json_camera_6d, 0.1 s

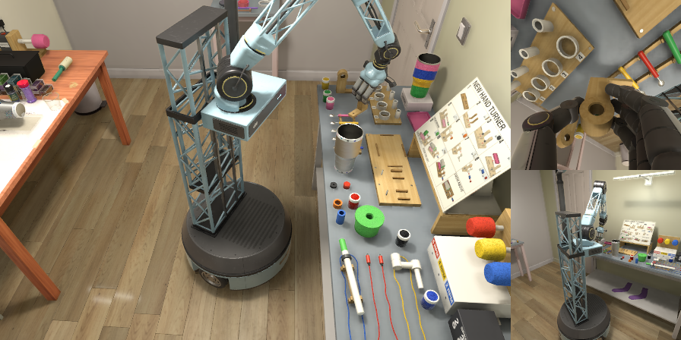R 502 -346 1726, -7 51 86, -78 51 -37, 40, tips 0 -30 176, 30 24 177, 0 33 179, -30 24 177. Base. Camera 1132, -3 -71 -70
{"arm": {"position": [0.502, -0.346, 1.726], "rotation": [0.625, 0.693, -0.358, -0.777, 0.510, -0.369], "gripper": 0.040, "thumb": [0.000, -0.030, 0.176], "index": [0.030, 0.024, 0.177], "middle": [0.000, 0.033, 0.179], "ring": [-0.030, 0.024, 0.177]}, "base": [0.000, 0.000, 0.000]}

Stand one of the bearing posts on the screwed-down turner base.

{"arm": {"position": [0.511, -0.299, 1.669], "rotation": [0.543, 0.738, -0.400, -0.838, 0.451, -0.307], "gripper": 0.025, "thumb": [0.000, -0.028, 0.176], "index": [0.030, 0.025, 0.177], "middle": [0.000, 0.024, 0.177], "ring": [-0.030, 0.026, 0.177]}, "base": [0.000, 0.000, 0.000]}
